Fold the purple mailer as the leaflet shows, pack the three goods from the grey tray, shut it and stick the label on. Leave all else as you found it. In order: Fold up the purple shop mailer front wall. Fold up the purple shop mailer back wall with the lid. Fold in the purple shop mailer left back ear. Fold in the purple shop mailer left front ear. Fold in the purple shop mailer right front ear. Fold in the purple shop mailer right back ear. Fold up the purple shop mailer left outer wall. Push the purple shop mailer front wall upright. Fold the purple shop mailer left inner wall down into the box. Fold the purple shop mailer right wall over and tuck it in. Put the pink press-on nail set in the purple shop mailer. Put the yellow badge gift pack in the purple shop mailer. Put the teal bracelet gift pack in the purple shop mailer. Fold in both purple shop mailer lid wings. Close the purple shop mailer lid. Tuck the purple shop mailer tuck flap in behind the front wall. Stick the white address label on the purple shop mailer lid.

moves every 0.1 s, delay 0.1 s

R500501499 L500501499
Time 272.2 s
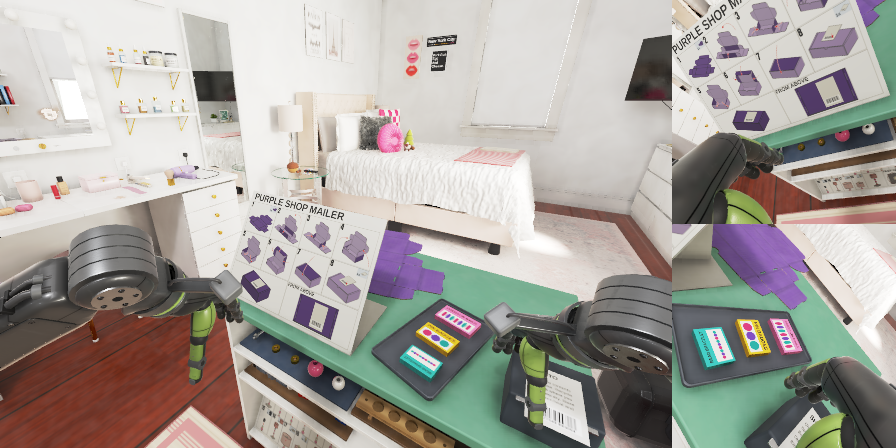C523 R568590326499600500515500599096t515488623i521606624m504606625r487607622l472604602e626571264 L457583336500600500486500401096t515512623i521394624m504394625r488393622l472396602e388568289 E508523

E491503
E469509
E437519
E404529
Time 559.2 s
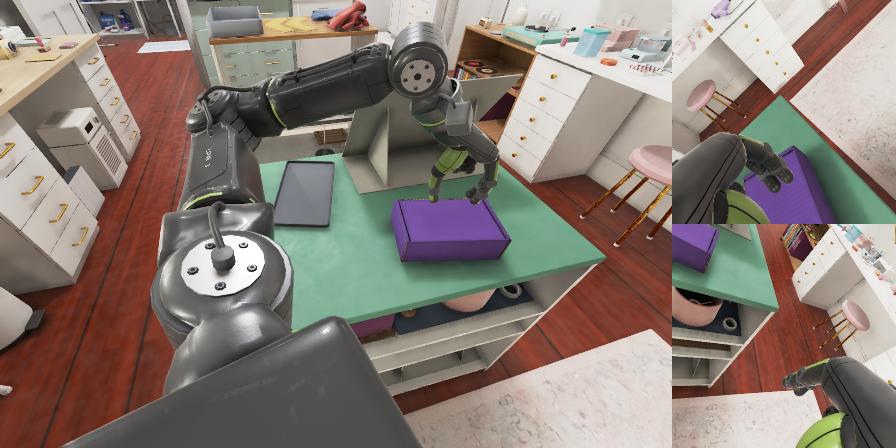C545 R621574245500600500538500593096t515488623i524604625m506606626r490540566l479539560e603543148 L550574346497600499401497487052t515487624i524421626m506420625r490460566l479461560e458552357 E562545

L461500522500482502500t500496500i500503500m500503500
L461500522500482502500t499500500i500501500m500501500
L461500522500482501500l501500500
L462500522500482501500e470498480
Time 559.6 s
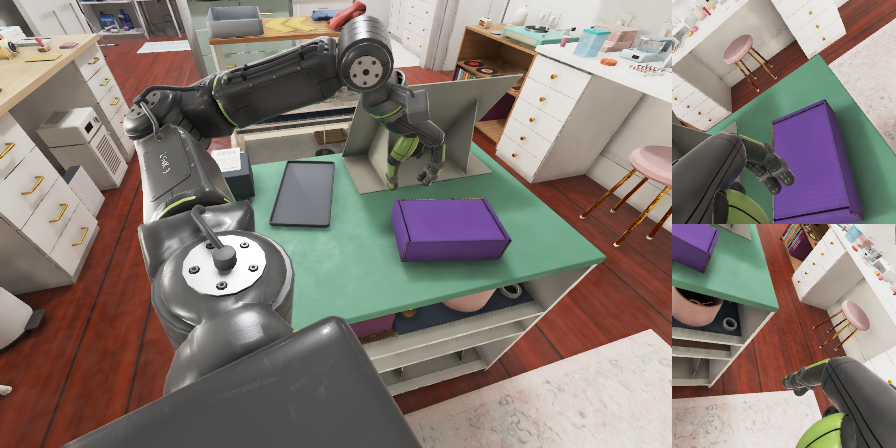C545 R621574245500600500538500593096t515488623i524604625m506606626r490540566l479539560e603543148 L533574356496600498408495460046t515484624i524423626m506422625r490460566l478460560e441549349 E562545

L462501522500482502500e475500481
L461501522499482502500e477498480
L460501523499482502500e479498480
L459502525499483501500e480498479
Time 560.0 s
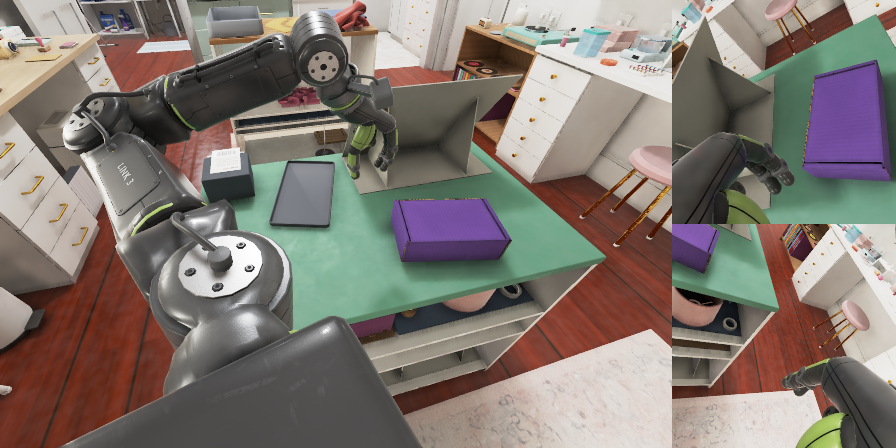C545 R621574245500600500538500593096t515488623i524604625m506606626r490540566l479539560e603543148 L516574366495600495423494437047t515485624i524423626m506422625r490460566l479461559e428548339 E562545

L459504526499484501500e482499480
L458505527498484501500
L457505527498484502500
L457505527498484502500
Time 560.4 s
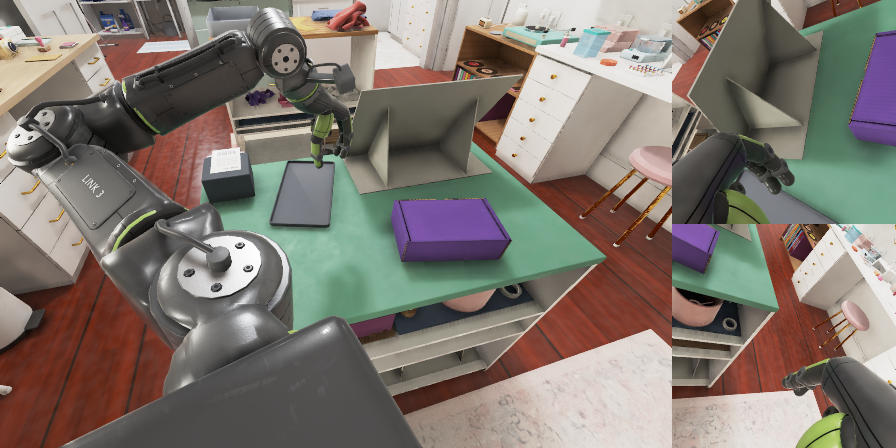C545 R622573245500600500538500593096t515488623i524604625m506606626r490540566l479539560e604542148 L497575377496600491441491420047t515485624i524423626m506422625r490460566l479461559e420548330 E562545

L458506527498485501500
L458506527498485501500e494499491
L457505527498484501500e497499495
L457505527497484502500e498499497
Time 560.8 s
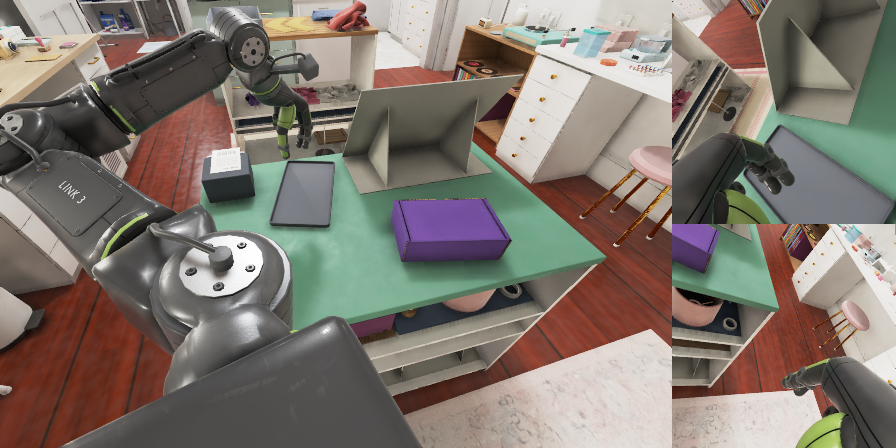C545 R622573245500600500538500593096t515488623i524604625m506606626r490540566l479539560e604543148 L478577389497599487462487409047t515485624i524423626m506422625r490460566l479461559e416546324 E562545

L457505527498485502500
L458506527498485501500
L457505527498484501500
L458505527498484502500
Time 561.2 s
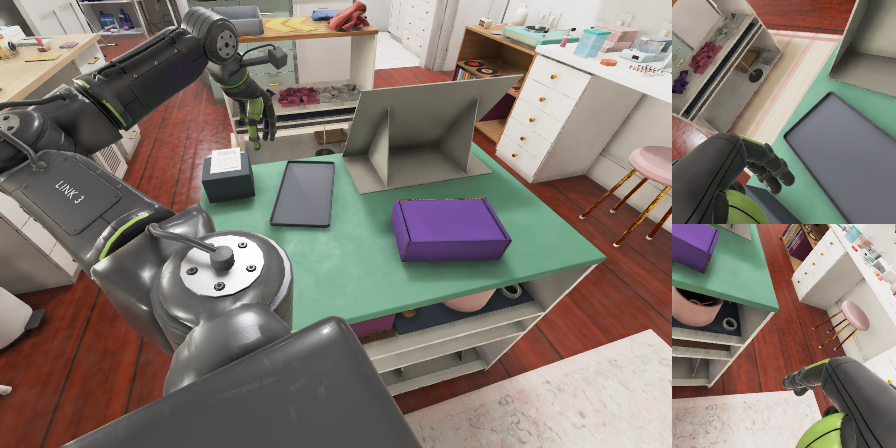C545 R622573245500600500538500593096t515488623i524604625m506606626r490540566l479539560e604543148 L459579400500598482484482403047t515485624i524423626m506422625r490460566l479461559e415546324 E562545

L458505527498485502500
L458505527498485501500
L459505528498485501500
L464508527498487502500
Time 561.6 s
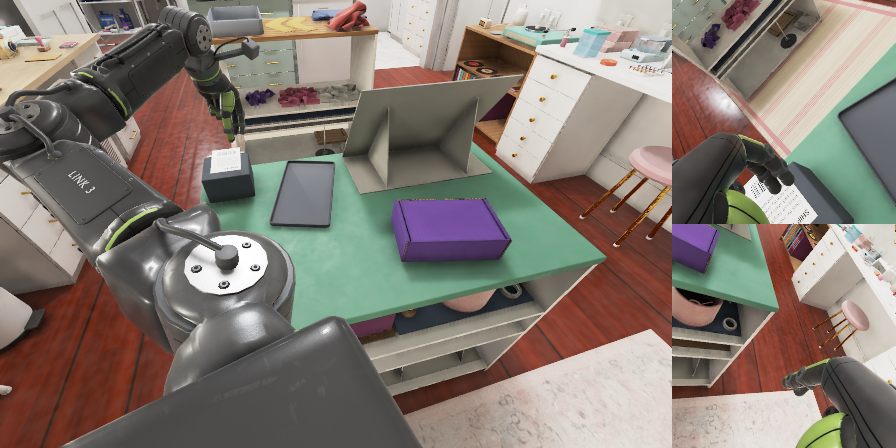C545 R622573245500600500538500593096t515488623i524604625m506606626r490540566l479539560e604543148 L440581412504597478508478403047t515485624i524423626m506422625r490460566l479461559e419544328 E562545

L471511526498489501500
L480516525499493501500
L490521524499498501500
L495522523499500501500
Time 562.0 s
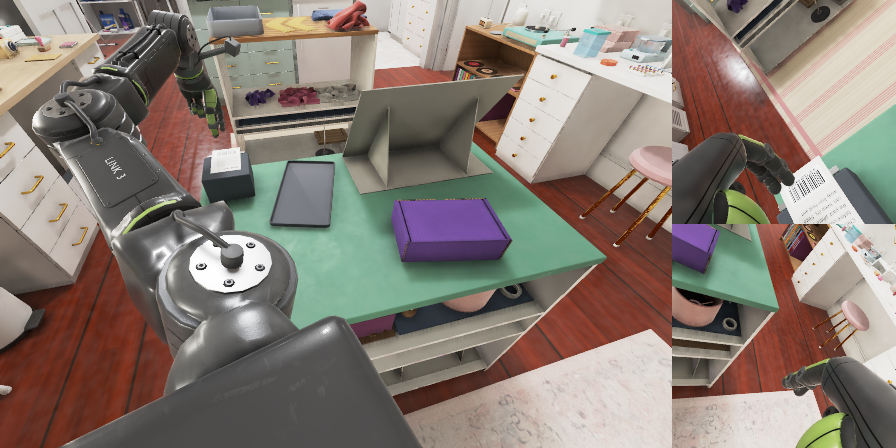C545 R622573245500600500538500593096t515488623i524604625m506606626r490540566l479539560e604543148 L426586423507597475523474406047t515485624i524423626m506422625r490460566l479461559e427545338 E562545

L497521522499500500500
L499515514
L502508504
L501501499
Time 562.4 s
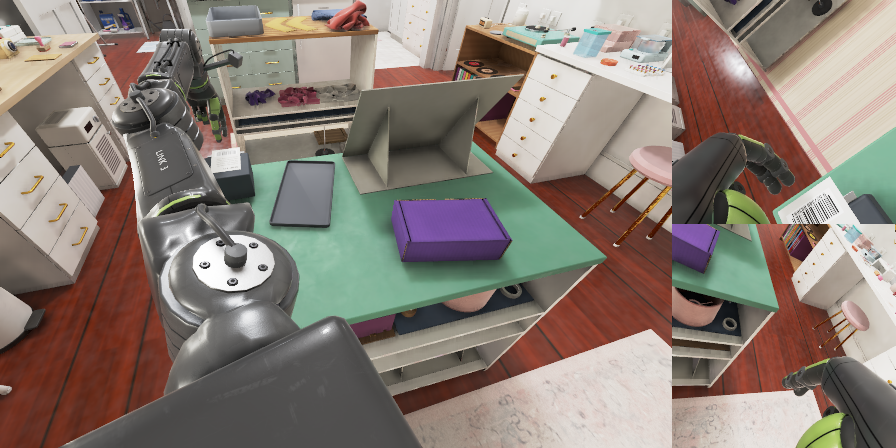C545 R622574245500600500538500593096t515488623i524604625m506606626r490540566l479539560e604543148 L424594432508596473524472407047t515485624i524423626m506422625r490460566l479461559e441549349 E562545

hold
hold
hold
hold
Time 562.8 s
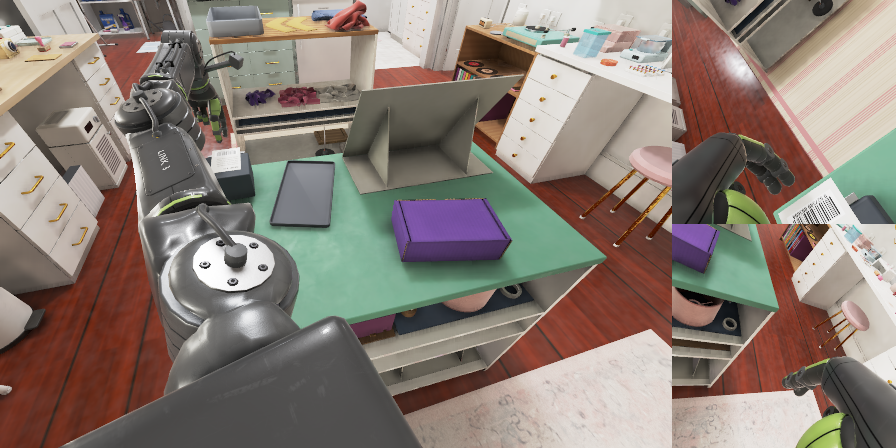C545 R622573245500600500538500593096t515488623i524604625m506606626r490540566l479539560e604543148 L424594432507596474524473407047t515485624i524423626m506422625r490460566l479461559e441549349 E562545

L502501499
L504501498
hold
hold
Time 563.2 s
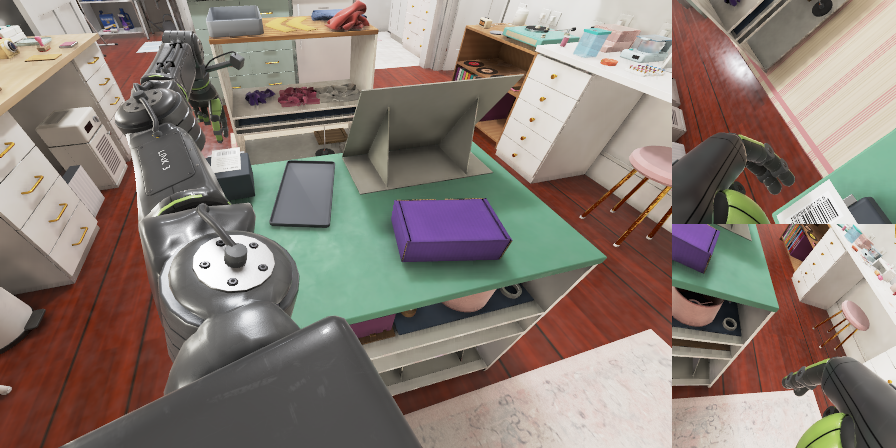C545 R622573245500600500538500593096t515488623i524604625m506606626r490540566l479539560e604543148 L425594432507596474524473407047t515485624i524423626m506422625r490460566l479461559e441549349 E562545

hold
L501505498
L501511498
L500513498
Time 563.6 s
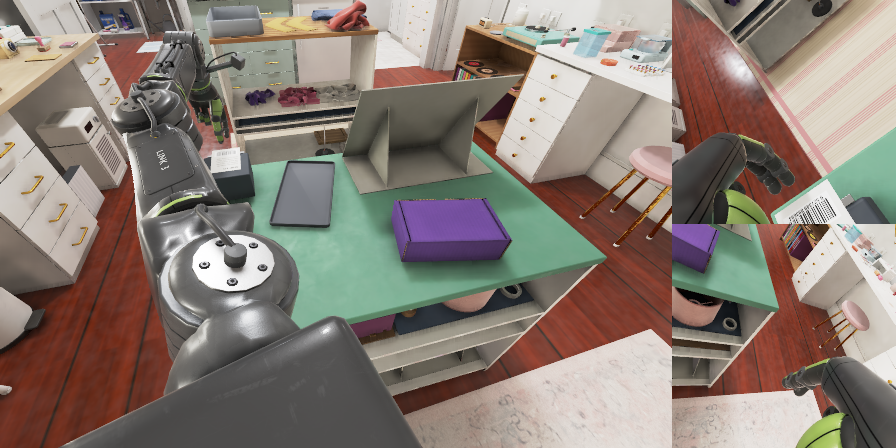C545 R622573245500600500538500593096t515488623i524604625m506606626r490540566l479539560e604543148 L425595432507596474524473407047t515485624i524423626m506422625r490460566l479461559e440549348 E562545

L500513499
L501513499
L501513498
L500512498
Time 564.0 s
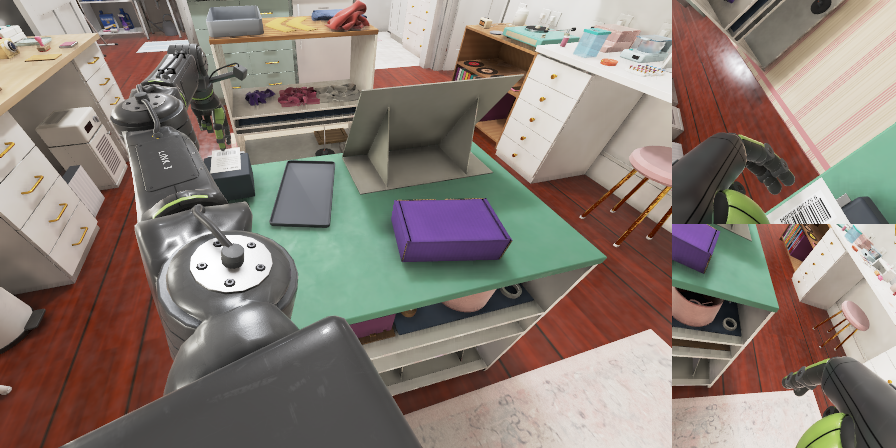C545 R622573245500600500538500593096t515488623i524604625m506606626r490540566l479539560e604543148 L425600432507596473524473407047t515485624i524423626m506422625r490460566l479461559e439550348 E562545

L500511499
L501507499
L501503499
hold
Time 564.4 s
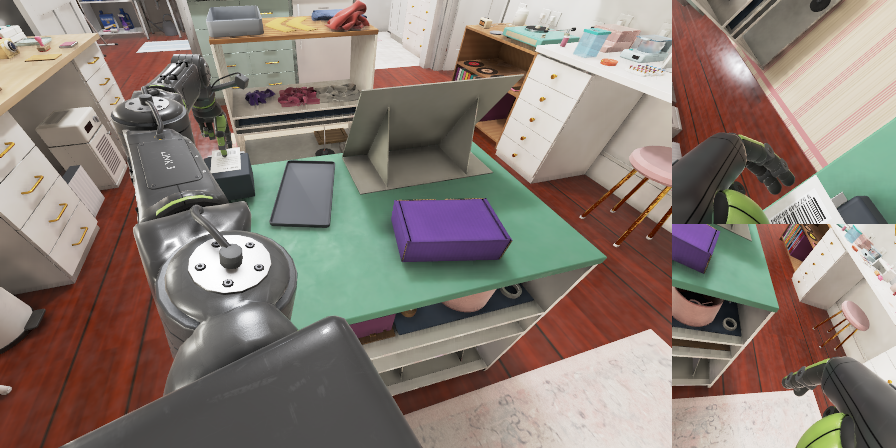C545 R622573245500600500538500593096t515488623i524604625m506606626r490540566l479539560e604543148 L425605432507596473524473407047t515485624i524423626m506422625r490460566l479461559e439551348 E562545

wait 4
L500500499
hold
hold
hold
Lt500495500i500506500m500505500
hold
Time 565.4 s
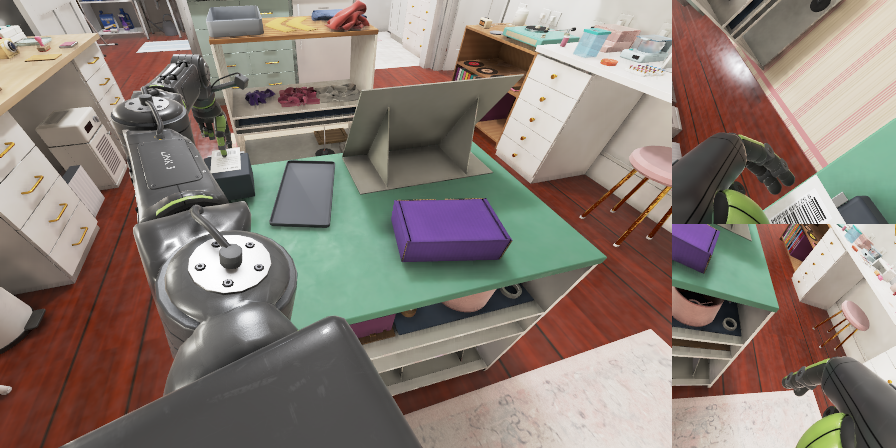C545 R622573245500600500538500593096t515488623i524604625m506606626r490540566l479539560e604543148 L424605432507596474524473407047t515485624i524423626m506422625r490460566l479461559e439551348 E562545

Li500506500m500505500
Lt500496500i500506500m500505500
Lt500496500i500506500m500505500
Lt500496500i500506500m500505500
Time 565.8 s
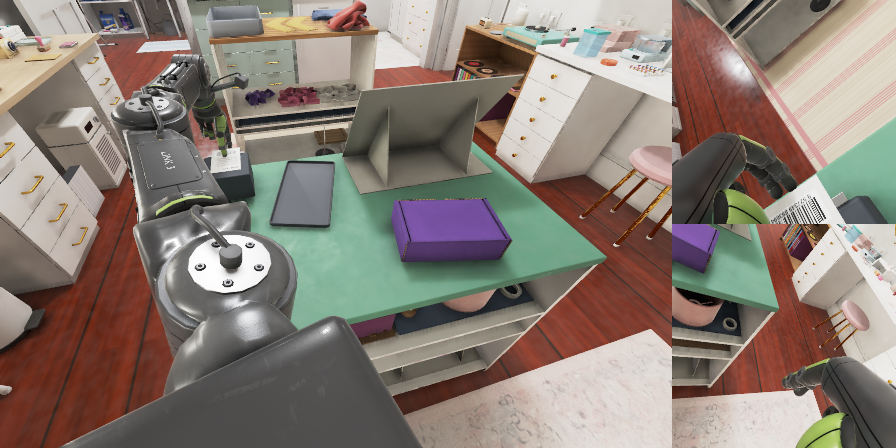C545 R622573245500600500538500593096t515488623i524604625m506606626r490540566l479539560e604543148 L424605432507596474524473407035t515480624i524430626m506428625r490460566l479461559e439551348 E562545

Lt500496500i500506500m500505500
Lt500495500i500506500m500505500
Lt500495500i500506500m500505500
Lt500494500i500506500m500505500
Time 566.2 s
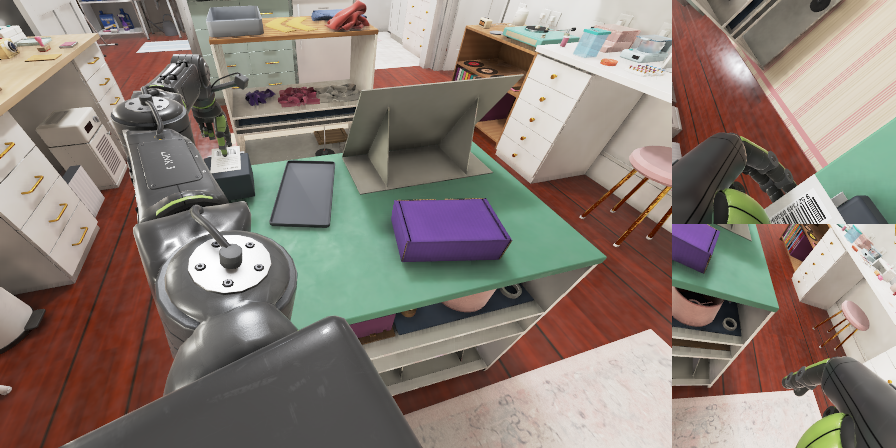C545 R622573245500600500538500593096t515488623i524604625m506606626r490540566l479539560e604543148 L424604432507596473524473407025t515476625i524438626m506435625r490460566l479461559e439551348 E562545

Lt500493500i500507500m500505500
Lt500498499i500507499m500505500
Li500504499m500505500
Li500501499m500505500
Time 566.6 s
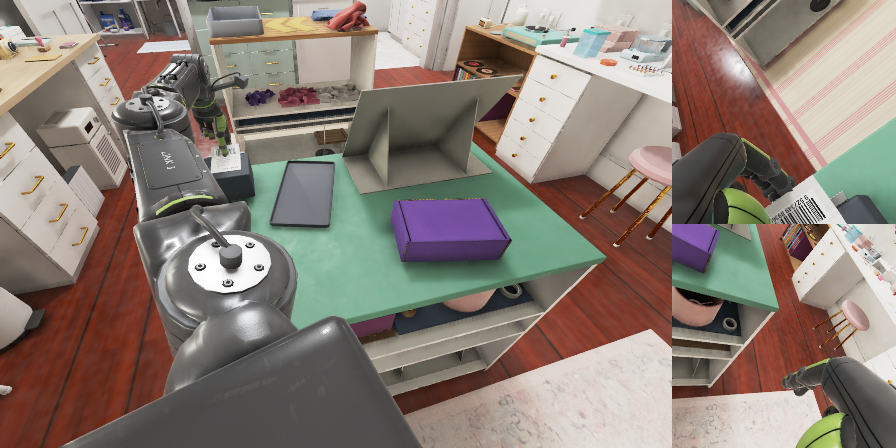C545 R622574245500600500538500593096t515488623i524604625m506606626r490540566l479539560e604543148 L424604432507596473524473407017t515474625i524444626m506441625r490460566l479461559e439551348 E562545

Lm500505500
Lm500505500
Lt501494499i499502499m500501499
Lt501491498i499504499m500501498r500500498l500500498
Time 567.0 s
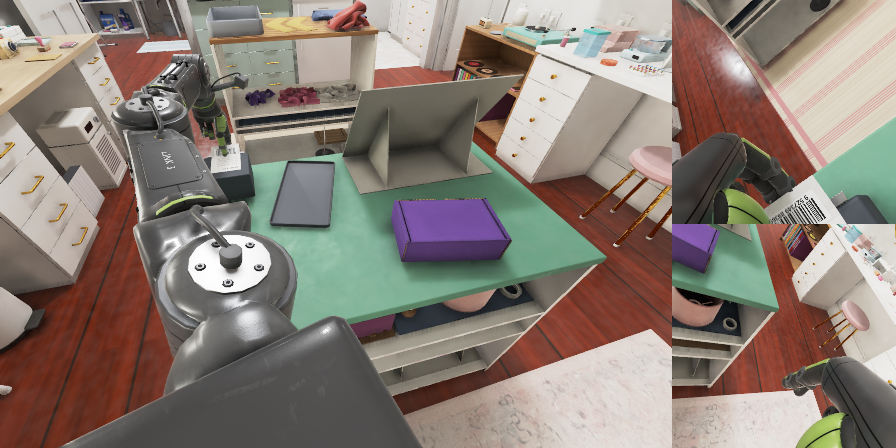C545 R622573245500600500538500593096t515488623i524604625m506606626r490540566l479539560e604543148 L424604432507596473524472407013t515475624i524445625m506448626r490460566l479461559e439551348 E562545

Lr500500497
Lt501491498i499504499m500501499l500500497
Lt500492499r500500497
Li499504499r500499498
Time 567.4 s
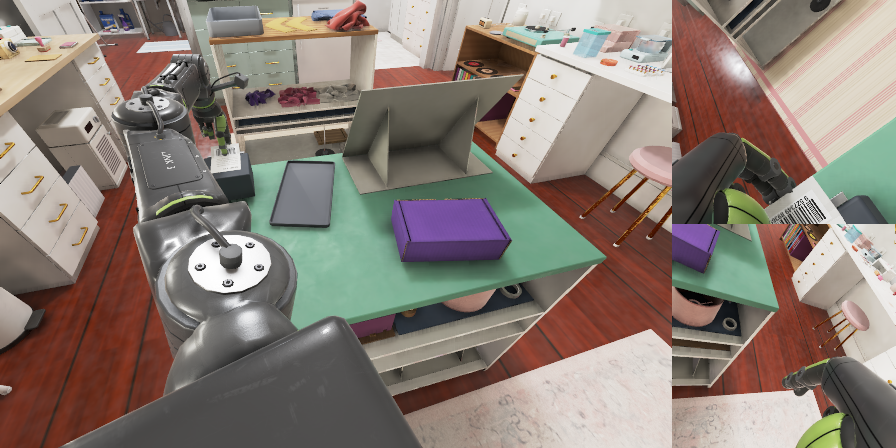C545 R622573245500600500538500593096t515488623i524604625m506606626r490540566l479539560e604543148 L424604432507596473524473407010t515473624i524447625m506448624r490460564l478461557e439551348 E562545

hold
hold
L501501499
Ll501499499
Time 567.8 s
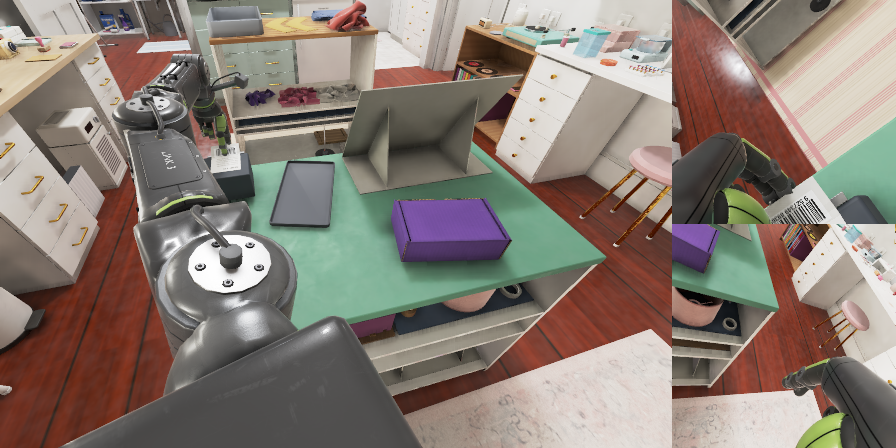C545 R622574245500600500538500593096t515488623i524604625m506606626r490540566l479539560e604543148 L424604432507596473524472407010t515472624i523447625m506448624r490459562l478461556e439551348 E562545

L501500499
Lt501491498i499505498m500502500r500500499
L500500498t501490498m500503500l500500499
L500500498t501489497i499505498r500500498
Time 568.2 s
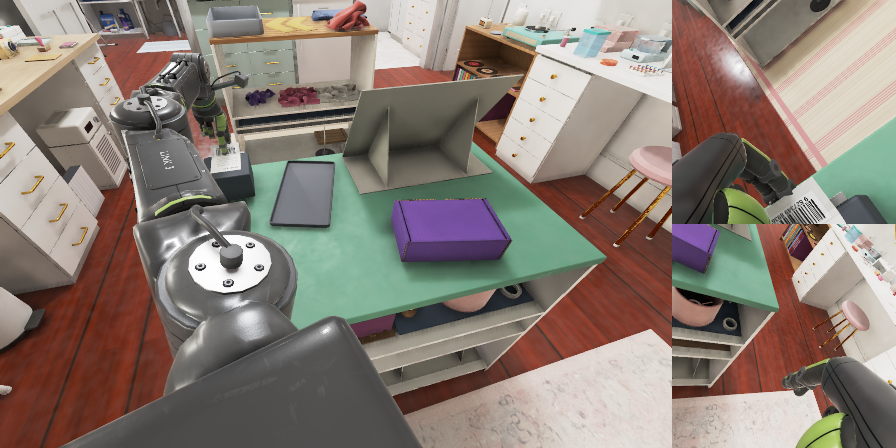C545 R622573245500600500538500593096t515488623i524604625m506606626r490540566l479539560e604543148 L425604432507596473524472407007t514471624i523448625m506449624r490459561l479460555e439550348 E562545

L500500499t501489497i499505499m499503499r500499498l500500498
Lt501488497i499506499m499503499r500499498
Lt501488497i499506498r500499498l500499498
Lt501486496i498508497m500503498
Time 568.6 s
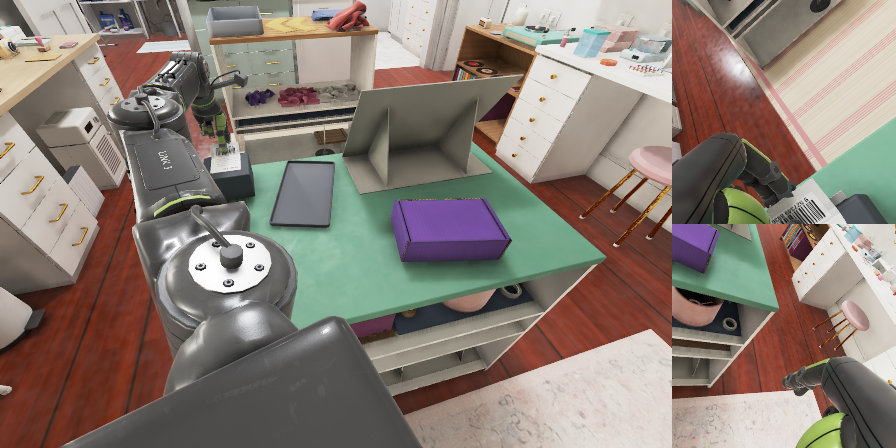C545 R622574245500600500538500593096t515488623i524604625m506606626r490540566l479539560e604543148 L425603432507596474524473407002t515468624i523450625m506452623r490458559l478460554e438550347 E562545

Lt501484495i498508497m500504498r500499498
Lt501483495i498506498l500500499
hold
Li499504498r500500499l500499499
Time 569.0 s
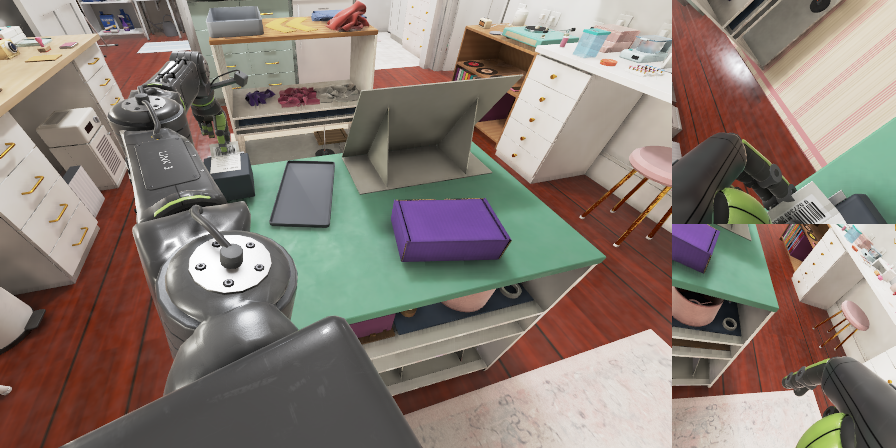C545 R621574245500600500538500593096t515488623i524604625m506606626r490540566l479539560e604543148 L425603432507596473524472407000t514468624i523453624m506454623r490457557l478459552e438550348 E562545

Li499505498
L500501499
L500497498i499504499
L500493498
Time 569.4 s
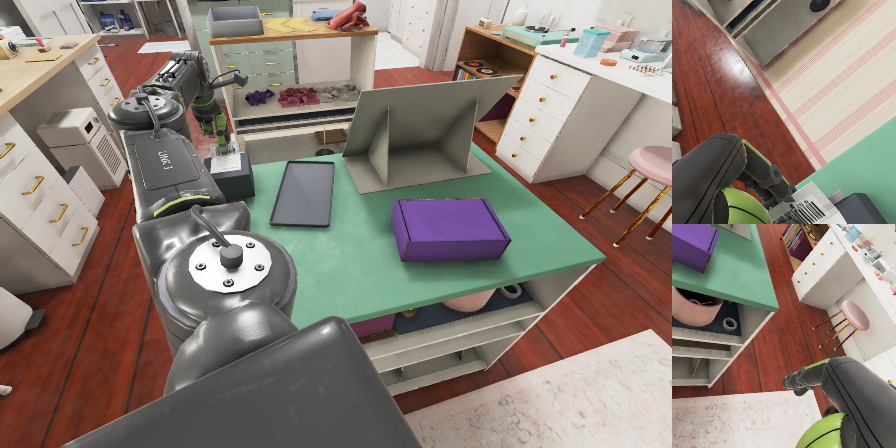C545 R621574245500600500538500593096t515488623i524604625m506606626r490540566l479539560e604543148 L425603431507596473524472407000t514467624i523454624m506454623r490457556l478458551e438550347 E562545

L500490497t501484495i498505498m500505498
L501487495i498506497
L502484493i498507497m499507497
L502481491
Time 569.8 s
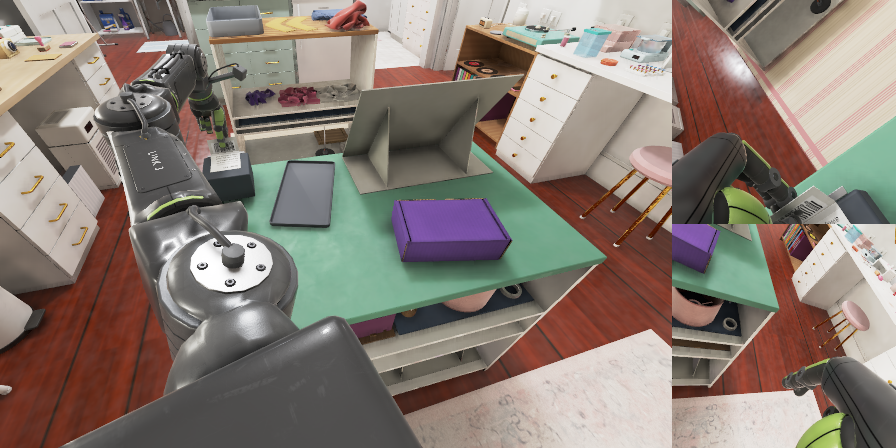C545 R622573245500600500538500593096t515488623i524604625m506606626r490540566l479539560e604543148 L425599430507596474524473407000t514464623i523453625m507453624r490457556l478458551e435548345 E562545

L503480491m498507496
L503478490
L504474487
L505471483499500500500
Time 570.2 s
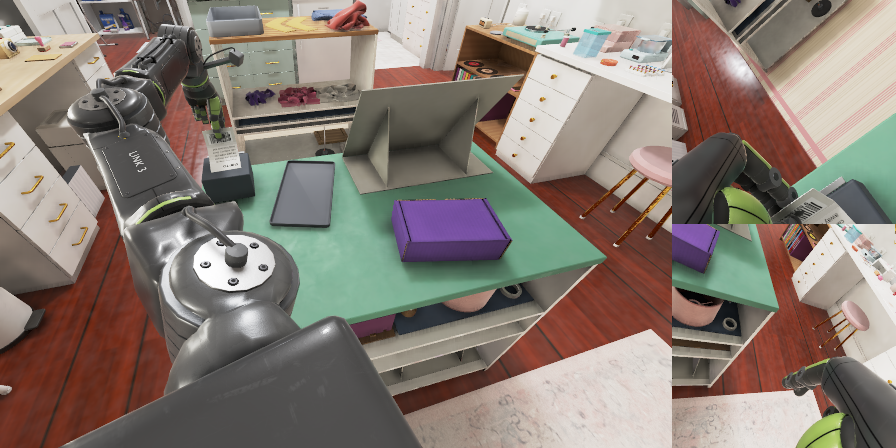C545 R622573245500600500538500593096t515488623i524604625m506606626r490540566l479539560e604543148 L426588426507596474524473407000t514465624i523454624m503454623r490457556l478458551e430545340 E562545

L505470480
L507474473498500499500e485494484
L509480465496500499500
L512485460494500498500
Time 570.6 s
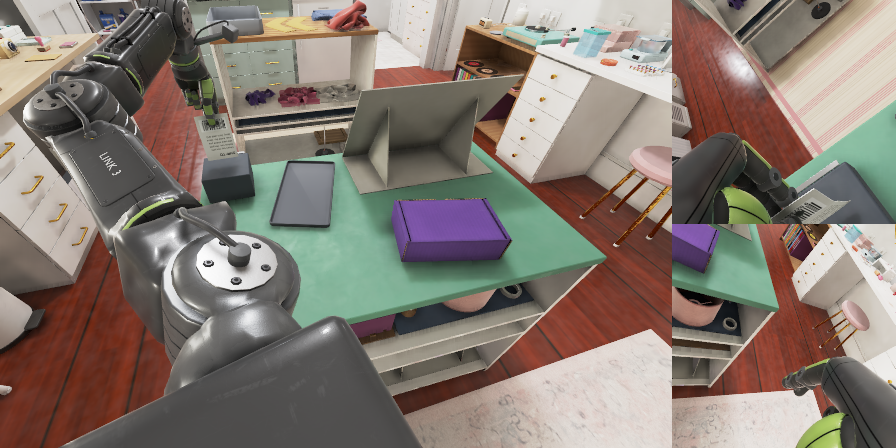C545 R622573245500600500538500593096t515488623i524604625m506606626r490540566l479539560e604543148 L428577418507596473524472407000t514465624i523454624m503454623r490457556l478458551e425542335 E562545

L516489458493500498500
L523493462494501499500
L533497471496502499500
L542501479497502499500
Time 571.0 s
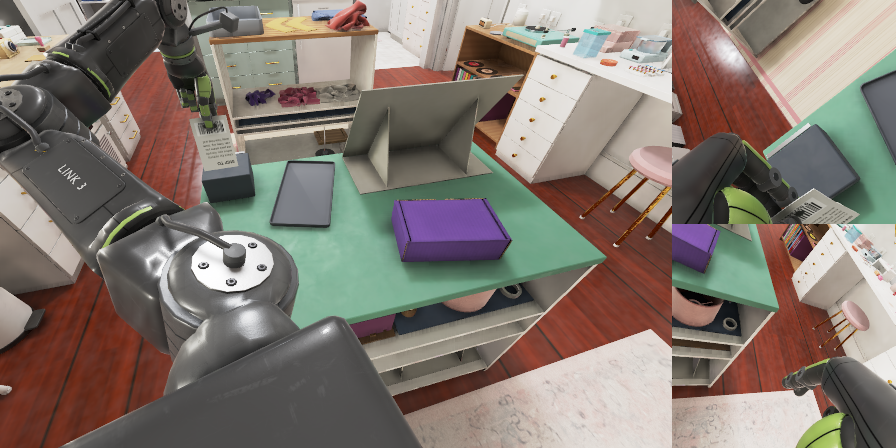C545 R622573245500600500538500593096t515488623i524604625m506606626r490540566l479539560e604543148 L435571401508593465523464409000t514465624i523454624m503454623r490457556l478458551e418540326 E562545

L548503484498502499500
L550504486498503499500
L550504486498503499500
L550504486498502500500t500485495m502507496
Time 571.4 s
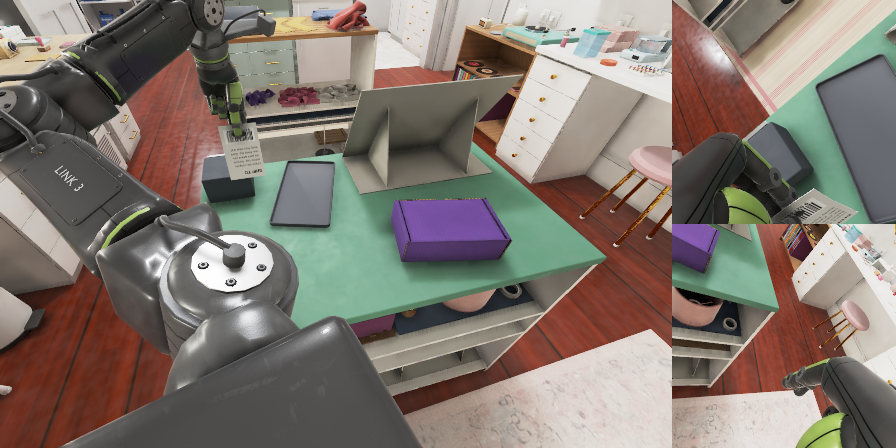C545 R622573245500600500538500593096t515488623i524604625m506606626r490540566l479539560e604543148 L454572393508592463519462410000t514465624i523454624m503454623r490457556l478458551e418540326 E562545

L550503486498502500500
L549504486498502499500
L549504486499503499500
L549503486499503500500
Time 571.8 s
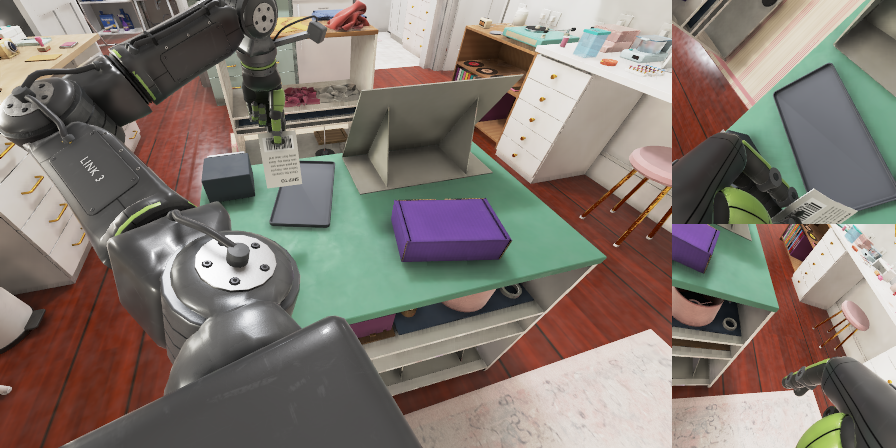C545 R622573245500600500538500593096t515488623i524604625m506606626r490540566l479539560e604542148 L475573387507591460516459410000t514465624i523454624m503455623r490457556l478458551e423541333 E562545

L549503486499502500500
L549504486498502499500
L549504486498502499500
L549504485499503500500
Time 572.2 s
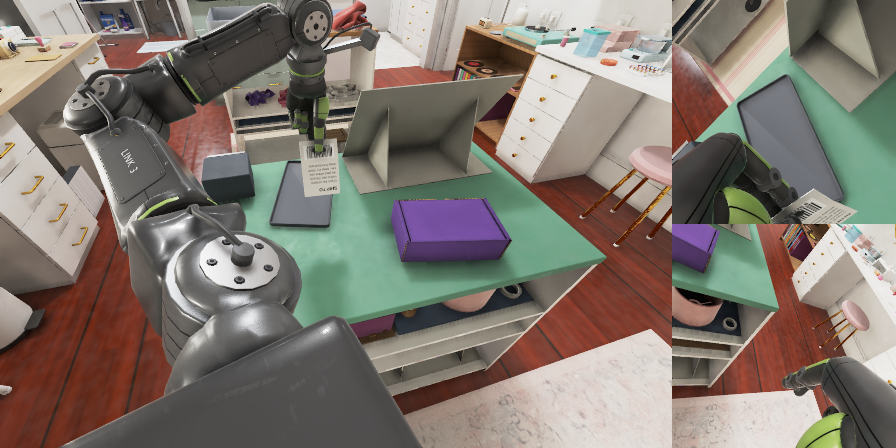C545 R621573245500600500538500593096t515488623i524604625m506606626r490540566l479539560e604542148 L497574381505591458513458410000t514465624i523454624m503455623r490457556l478458551e434544344 E562545

L548503485499503500500
L545503486
L541503488499501499500t499485495m502508495
Re500499501 L538503489499502500500e535506513
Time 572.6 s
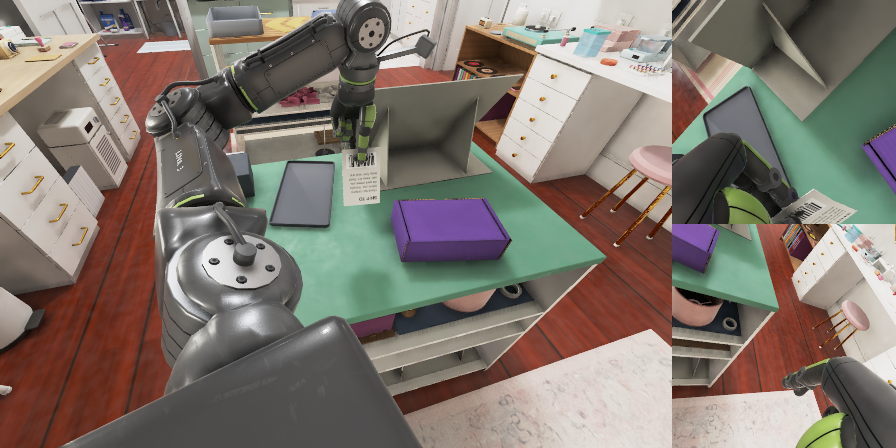C545 R621574245500600500538500593096t515488623i524604625m506606626r490540566l479539560e603542148 L517575375504590457510456411000t514465624i523454624m503455623r490457556l478458551e450552354 E562545

Re500500500 L539503488499502500500e535498511
L545502487500502499500e539498511
L548503485499503499500e544498509
Re500497501 L548503485499503500500e543493505
